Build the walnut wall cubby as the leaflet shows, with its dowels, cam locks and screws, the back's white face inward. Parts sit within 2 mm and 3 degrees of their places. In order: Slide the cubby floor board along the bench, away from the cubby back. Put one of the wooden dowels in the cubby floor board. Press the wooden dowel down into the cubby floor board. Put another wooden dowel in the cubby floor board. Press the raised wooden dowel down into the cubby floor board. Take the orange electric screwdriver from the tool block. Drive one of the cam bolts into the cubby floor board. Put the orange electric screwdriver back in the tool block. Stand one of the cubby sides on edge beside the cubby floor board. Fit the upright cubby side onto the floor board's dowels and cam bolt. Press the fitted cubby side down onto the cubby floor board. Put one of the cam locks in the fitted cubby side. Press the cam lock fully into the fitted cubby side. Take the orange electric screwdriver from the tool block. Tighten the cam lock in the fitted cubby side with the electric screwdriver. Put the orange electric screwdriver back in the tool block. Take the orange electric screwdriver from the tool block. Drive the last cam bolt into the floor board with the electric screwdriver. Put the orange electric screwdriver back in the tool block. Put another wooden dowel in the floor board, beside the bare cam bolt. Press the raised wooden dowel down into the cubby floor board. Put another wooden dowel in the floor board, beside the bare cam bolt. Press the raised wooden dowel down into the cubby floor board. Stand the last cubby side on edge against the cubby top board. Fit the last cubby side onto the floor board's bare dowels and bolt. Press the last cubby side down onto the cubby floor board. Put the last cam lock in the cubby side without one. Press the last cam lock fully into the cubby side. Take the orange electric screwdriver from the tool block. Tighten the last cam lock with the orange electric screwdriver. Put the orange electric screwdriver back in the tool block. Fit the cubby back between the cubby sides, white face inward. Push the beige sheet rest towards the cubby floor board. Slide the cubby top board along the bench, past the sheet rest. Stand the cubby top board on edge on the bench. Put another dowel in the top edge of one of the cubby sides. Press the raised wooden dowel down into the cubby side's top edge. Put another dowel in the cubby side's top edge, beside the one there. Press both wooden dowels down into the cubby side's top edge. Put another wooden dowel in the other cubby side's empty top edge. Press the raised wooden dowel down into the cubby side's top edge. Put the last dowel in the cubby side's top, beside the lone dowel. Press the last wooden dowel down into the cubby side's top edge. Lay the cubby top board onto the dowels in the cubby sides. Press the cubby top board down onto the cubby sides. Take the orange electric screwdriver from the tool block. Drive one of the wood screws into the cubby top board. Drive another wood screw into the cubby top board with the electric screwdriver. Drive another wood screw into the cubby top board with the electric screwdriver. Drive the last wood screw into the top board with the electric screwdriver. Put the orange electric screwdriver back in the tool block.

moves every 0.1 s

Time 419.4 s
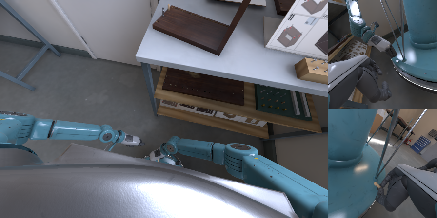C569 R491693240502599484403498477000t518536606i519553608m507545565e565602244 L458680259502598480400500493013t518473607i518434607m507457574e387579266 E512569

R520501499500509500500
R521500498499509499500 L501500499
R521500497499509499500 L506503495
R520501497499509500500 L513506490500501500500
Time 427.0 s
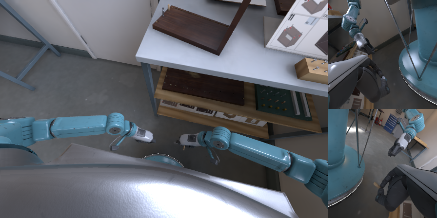C569 R528656261496599484404501528000t518535607i519553608m507545564e612582232 L477652264500598482400500505003t518467606i518442608m507455563e387581264 E512569

R513459533501505499500 L498450525499503500500
R513458532500505500500 L499449524500503500500
R512457531500506500500 L501448523500503500500
R511455529501506499500 L501448523499504501500
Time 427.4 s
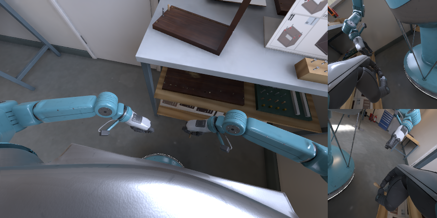C569 R534638274496599486406501535000t518535607i519553608m507545564e617574236 L477630274499598482400501509003t518467606i518442608m507455563e385573272 E512569

R509453527501506499500 L502448522499504500500
R508452524501506499500 L502448521500503500500
R506451521501507499500 L502448521500503500500
R503449519502507499500e506480514 L503448521499504500500
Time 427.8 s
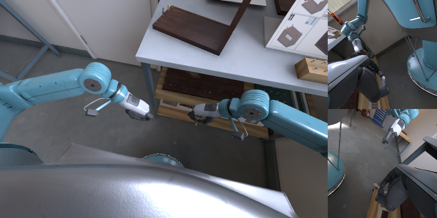C569 R537618284496599488410502544000t518535607i519553608m507545564e620567240 L477608283498598482401500514003t518467606i518442608m507455563e386566281 E512569

R501448517502507499500 L503448522499504500500
R500447515501507499500 L503448522500503500500
R499447512501507499500 L503449522500503501500
R499447511501507499500 L503450523500504501500
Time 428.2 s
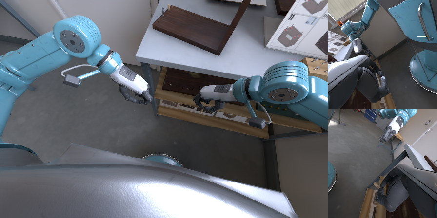C569 R537595291496599491415502553000t518535607i519553608m507545564e621558247 L478586292496598482402500519003t518467606i518442608m507455563e391560291 E512569

R499447512501507499500 L505452527499504500500
R498447512501507499500 L508458532499503500500
R498447512501508499500 L510465537500503500500
R498447512502508499500e494471521 L512474539500503500500
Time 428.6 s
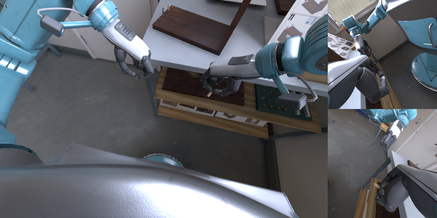C569 R537573296497600493422502562000t518535607i519553608m507545564e619549256 L481568305495598481403500525003t518467606i518442608m507455563e401553302 E512569

R498447513502507499500e492468521 L514482541500503500500
R499448515501507499500 L516491543501503500500
R500449519501507499500 L516496544501503500500
R501451523502507499500 L517499544
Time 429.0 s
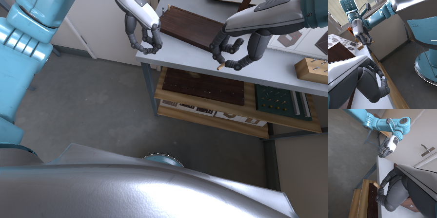C569 R536554301498600495428502569000t518535607i519553608m507545564e615536265 L487563321495598481404501529003t518467606i518442608m507455563e415549310 E512569

R502453527502507499500 L517501544501502500500
R503456532501507500500 L517502545t500495498i502507496
R504459536502507499500 L516502544501502501500
R504463539502506499500 L514505538
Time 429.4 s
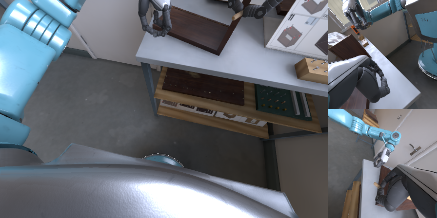C569 R538532316498600497436501577000t518535607i519553608m507545564e608525273 L494562341494598480405501532003t518467606i519442608m507455563e431543315 E512569

R505465540502506499500 L511509529502501500500
R505467540502506499500 L506515517
R505470538502505499500 L503519508
R504477530502504499500 L501518503e498505499
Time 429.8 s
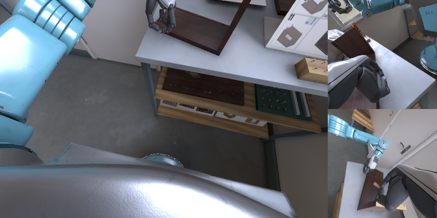C569 R540518332499600499442501582000t518535607i519553608m507545564e598515278 L497568350494598482406500533003t518467606i520442608m507455563e439541316 E512569

R503485521502503499500 L500514501e497504500
R502493510 L499510500
L500508500
R500500501 L500505500
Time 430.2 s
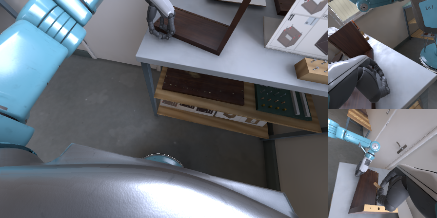C569 R540514338500600500444500583000t518535607i519553608m507545564e594511279 L497572350494598482406500533003t518467606i520442608m507455563e438543315 E512569

hold
R500500500
hold
Rt500504498
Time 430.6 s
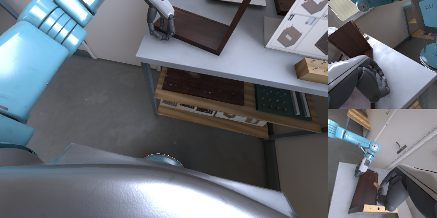C569 R540514338500600500444500583000t518535607i519553608m507545564e594511279 L497573350494598482406500533003t518467606i520442608m507455563e438543315 E512569

hold
hold
hold
hold
hold
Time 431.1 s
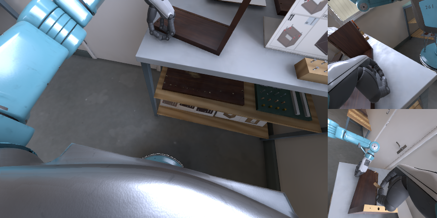C569 R540514338500600500444500583000t518536607i519553608m507545564e594511279 L497573350494598482406500533003t518467606i520442608m507455563e438543315 E512569

hold
hold
Lt500497499i500504498
Lt501500500i500501500
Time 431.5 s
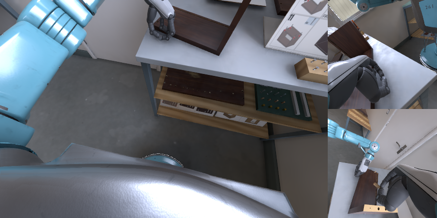C569 R540514338500600500444500583000t517536606i519553608m507545564e594511279 L497573350494598482406500533003t518467606i520442608m507455563e438543315 E512569

Lt500501500i500499500
Lt500502500i500498500
Lt500503500i500498499
Lt500503501i500497500
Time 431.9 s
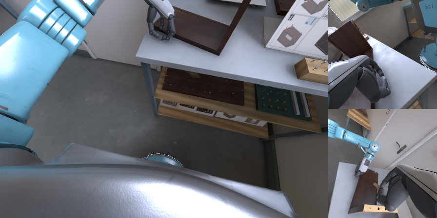C569 R540514338500600500444500583000t517536606i519553608m507545564e594511279 L497573350494598482406500533005t518468607i519441608m507455563e438543315 E512569

Lt499505500i499493500m500501504
Lt499503499m500500506
Li498496500m500500506
Lm500500506
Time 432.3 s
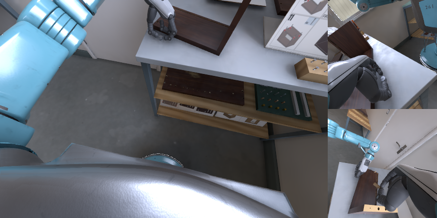C569 R540514338500600500444500583000t517536607i519553608m507545564e594511279 L497573350494598482406500533013t517473606i518434608m507456569e438543315 E512569

Lm499501505
hold
L500495500m500500502
L500486500
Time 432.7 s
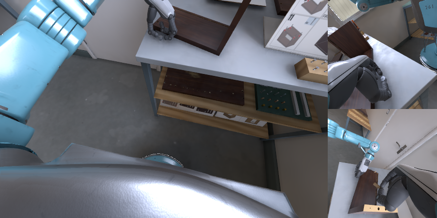C569 R540514338500600500444500583000t517536607i519553608m507545564e594511279 L497572350494598482406500533013t517473606i517433608m506457573e438543315 E512569

L499479500500499500500
L497476499501497500500
L492476498502492501500
L487479497503486501500
